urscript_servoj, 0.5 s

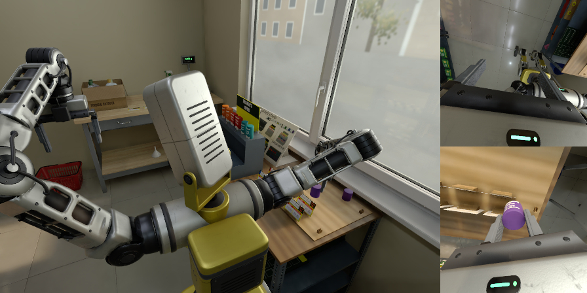R joints 30 126 -66 101 -61 57 41, 195 -599 186, 0 0 -100, -92 -39 0, 43. L joints 8 146 26 85 -28 116 -159, 272 299 584, 0 0 -100, 0 -100 0, 110. Torso joints 466. Base. Camera -405 175 874, 80 -37 -48, -42 -91 0
servoj([0.5168, 2.1925, -1.1600, 1.7619, -1.0560, 0.9993, 0.7173]) # right
rq_move(156) # right
servoj([0.1397, 2.5556, 0.4576, 1.4898, -0.4972, 2.0178, -2.7761]) # left
rq_move(0) # left
set_torso([0.466])
set_base([0.000, 0.000, 0.0000])

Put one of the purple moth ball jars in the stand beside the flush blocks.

servoj([0.5989, 2.2219, -1.0806, 2.0062, -1.1826, 1.0464, 0.1781]) # right
rq_move(181) # right
servoj([0.1402, 2.5551, 0.4573, 1.4909, -0.4972, 2.0172, -2.7759]) # left
